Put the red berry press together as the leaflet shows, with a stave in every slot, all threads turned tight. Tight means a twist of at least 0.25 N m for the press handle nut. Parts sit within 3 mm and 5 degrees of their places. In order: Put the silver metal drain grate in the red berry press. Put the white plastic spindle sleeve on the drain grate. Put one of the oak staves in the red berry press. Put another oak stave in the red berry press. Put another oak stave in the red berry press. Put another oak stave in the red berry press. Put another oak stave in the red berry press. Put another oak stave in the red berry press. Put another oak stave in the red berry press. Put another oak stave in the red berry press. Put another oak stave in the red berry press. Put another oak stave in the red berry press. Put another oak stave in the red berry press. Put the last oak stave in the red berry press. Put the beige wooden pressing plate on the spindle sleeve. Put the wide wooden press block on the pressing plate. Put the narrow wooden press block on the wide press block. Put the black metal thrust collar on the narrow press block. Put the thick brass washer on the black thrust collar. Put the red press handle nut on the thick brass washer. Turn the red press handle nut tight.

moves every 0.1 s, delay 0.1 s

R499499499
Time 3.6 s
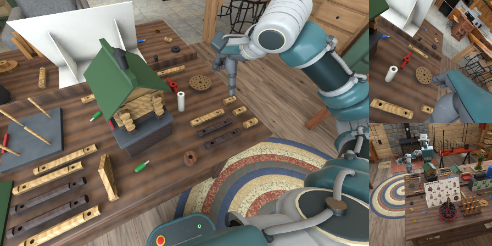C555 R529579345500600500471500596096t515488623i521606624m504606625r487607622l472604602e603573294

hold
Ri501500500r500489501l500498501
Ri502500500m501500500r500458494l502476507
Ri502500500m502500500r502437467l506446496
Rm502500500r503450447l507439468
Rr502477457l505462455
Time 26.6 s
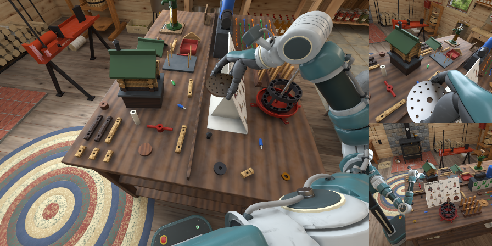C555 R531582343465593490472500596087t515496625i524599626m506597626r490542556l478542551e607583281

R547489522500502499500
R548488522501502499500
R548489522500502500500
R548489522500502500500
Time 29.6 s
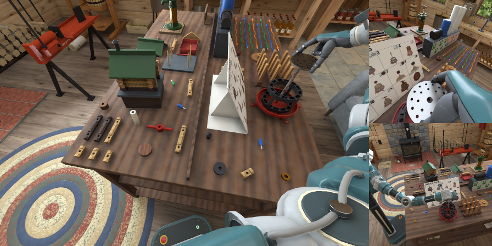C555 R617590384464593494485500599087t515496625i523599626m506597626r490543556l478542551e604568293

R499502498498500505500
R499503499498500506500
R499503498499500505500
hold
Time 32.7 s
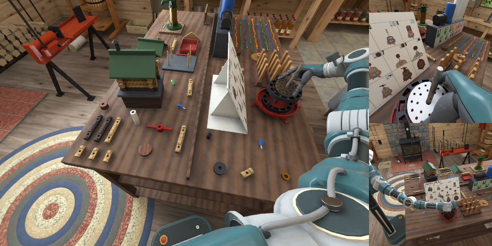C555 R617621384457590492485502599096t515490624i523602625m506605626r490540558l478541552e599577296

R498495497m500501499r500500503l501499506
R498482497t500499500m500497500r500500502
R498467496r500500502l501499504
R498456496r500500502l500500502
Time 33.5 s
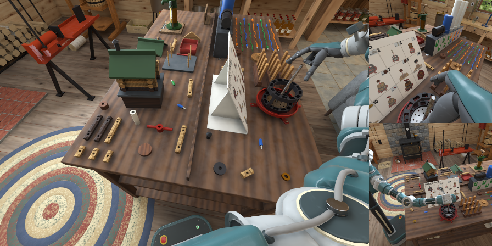C555 R614596384457590492485502599096t515488623i524606624m507607625r490540565l478539559e602571294

R455490492
R451507491
R455520492
R463532493
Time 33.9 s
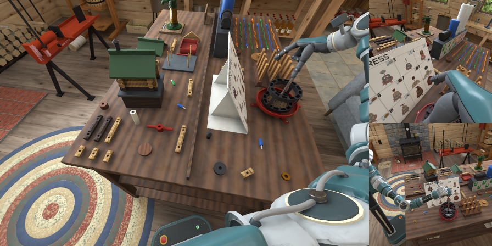C555 R597594381457590492485502599096t515488623i524606624m507607625r490540566l478539559e607575286

R473540495
R484546497
R493544498
R498536498
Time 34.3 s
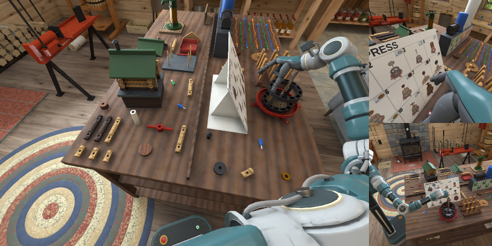C555 R587612380457590492485502599096t515488623i524606624m507607625r490540566l478539559e607583280

R500524498
R500511498
R499502499
hold
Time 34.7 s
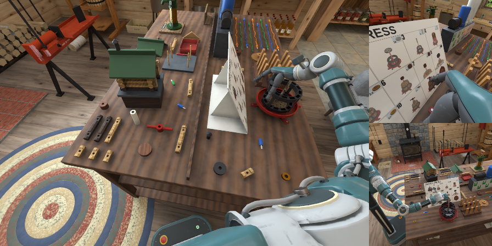C555 R587621380457590492485501599096t515488623i524606624m507607625r490540566l478539559e606588279

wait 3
R500499499
R501499500
hold
hold
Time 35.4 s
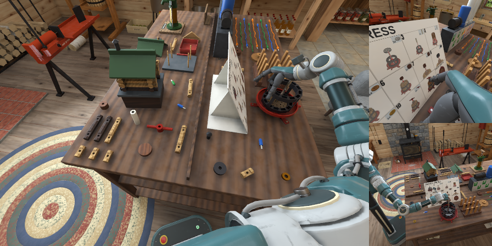C555 R587621380457590492485501599096t515488623i524606624m507607625r490540566l478539559e605588279

R499499498
hold
Rm500497500
Ri497500500m498480498
Ri494500500m498453483
Ri493500499m500444459
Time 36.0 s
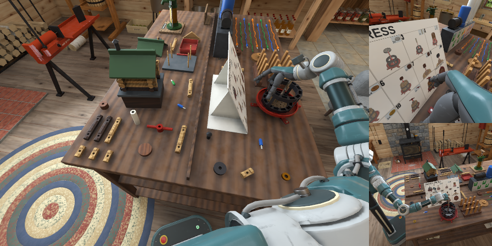C555 R587621380457590492485501599096t515488623i522606624m505593624r490540566l478539559e605588279

Ri495500499m501461454
Rm502485468
hold
Rm500500496
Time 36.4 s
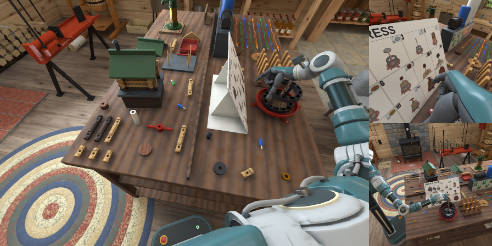C555 R587621380457590492485501599072t515488623i516605623m506544577r490540566l478539559e605588279

hold
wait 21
R499484498t500507501i499490502
R499468498t500513501i499484502
R499453498t500515501i500483502
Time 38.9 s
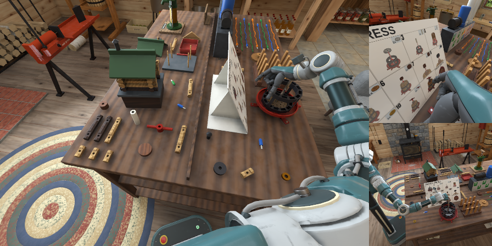C555 R587619380457590492485502599069t515489623i515603624m506544574r490540566l478539559e606588279

R498448498t500513500i500487500
R498445498500501499500t500513500i500488500
R495445497t500513500i500489500
R488447495t500504500i500497500e502478508
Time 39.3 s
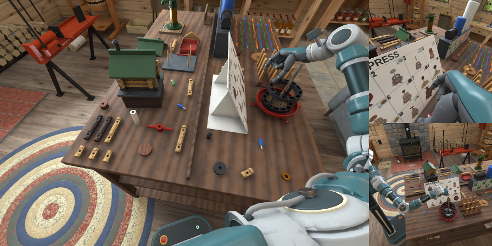C555 R587598380457590492485501599041t515507624i515583625m506544574r490540566l478539559e608579282

R479451493t500510499i501491499m500500498r500500498l501500499e501482506
R467461490t500502500i500497500m500499500r500501500l501500500e499491505
R457473488500501500500t500503500i500498500r500500501
R450487487t500503500i500496500m500500501r500500501
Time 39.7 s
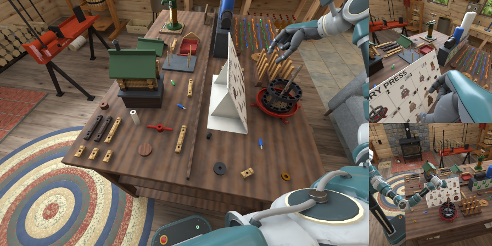C555 R579579378458590493486501599026t515518624i516574625m506544573r490540565l479539559e608572285

R447498487t501511499i501489498m500500497r500500497l500500498
R446505487501500500500t500501500i500501500m500501500r500500499l500499500
R447508487m500500501r500500501l500500501
R447510486500500500500i499507501r500500502
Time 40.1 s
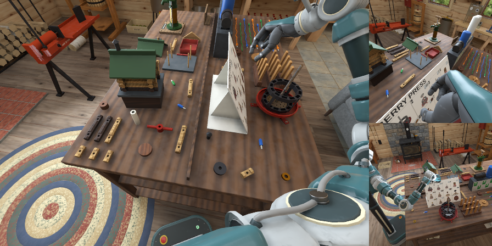C555 R558576374458591494487501599017t516524624i516568624m506543572r490540564l479539558e607574286

R447510486500500500500
R447509487
R447509487500501500500
R447510487
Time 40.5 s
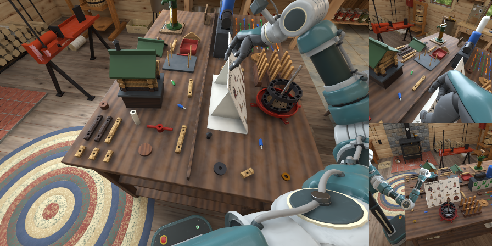C555 R536581369458591494487501599025t515519624i515575625m506543574r490540566l479539560e602579291

R447510486500500499500
R447509486
R447509486
R448510487500501500500
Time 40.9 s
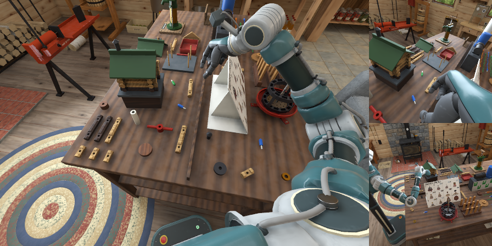C555 R514585363459591494488501599025t515519624i515575625m506543574r490540566l479539560e592586299

R447510487
R447510487
R447511487501500499500
R448513490
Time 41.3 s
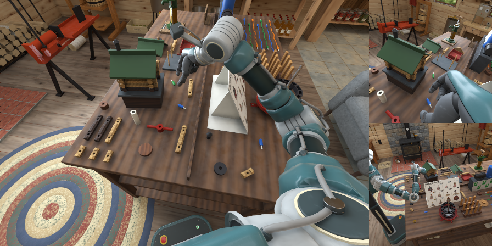C555 R492589359459591494489501599025t515519624i515575625m506543574r490540566l479539560e578591308

R449516493
R450520496500501500500
R451524499
R453527503
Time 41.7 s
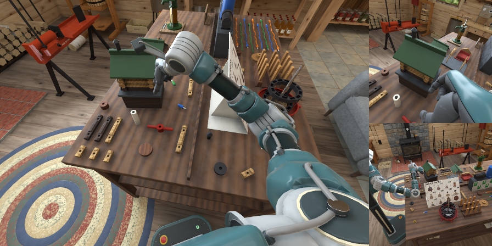C555 R471596356460592495489501599025t515519624i515575625m506543574r490540566l479539560e561596313

R455529506501500500500
R457532507
R460535507501501499500e471508498
R468541506e478510495
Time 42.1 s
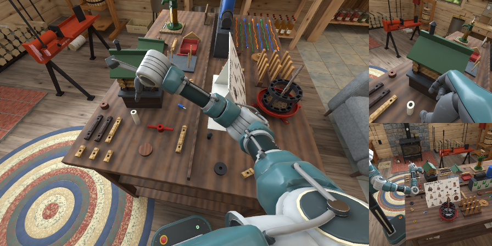C555 R452608359460592495489500599025t515519624i515575625m506543574r490540566l479539560e546601314

R478544505e486513491
R489541502e494514490
R496531500
R499517499
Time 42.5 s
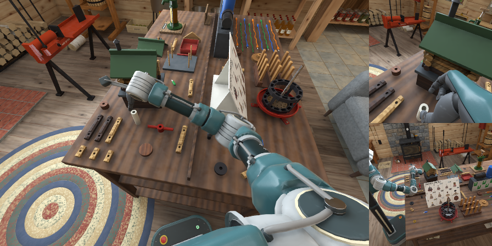C555 R442625361461592496490500600025t515519624i515575625m506543574r490540566l479539560e539605311

hold
hold
hold
R499507498
R500515497t500503500i500497500
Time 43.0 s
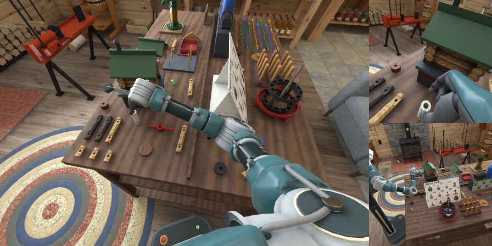C555 R441630361461592496490500600025t515519624i515575625m506543574r490540566l479539560e539607310

R500519497t500505500i500495500
R500516498t500505500i500495500
R499509499t500504500i500495500
Rt500503500i500495500
